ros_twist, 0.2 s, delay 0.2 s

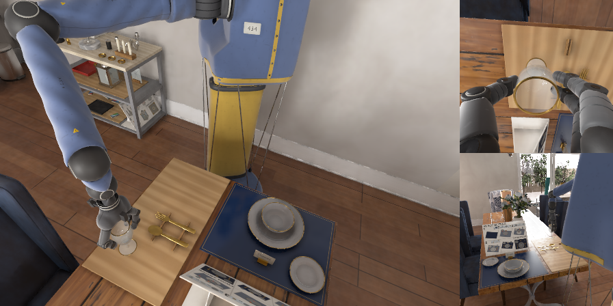R 694 -577 918, 0 0 -100, -83 56 0, 62, tips 0 -44 177, 15 40 178, -15 40 178. Camera 1159 -369 1758, -68 20 -70, 18 98 10

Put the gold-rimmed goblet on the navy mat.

twist: {linear: {x: 0.000, y: 0.187, z: 0.068}, angular: {x: 0.00, y: 0.00, z: 0.00}}
gripper: {position: 0.047}
thumb: {thumb_x: 0.000, thumb_y: 0.000, thumb_z: 0.000}
index: {index_x: 0.000, index_y: 0.000, index_z: 0.000}
middle: {middle_x: 0.000, middle_y: 0.000, middle_z: 0.000}
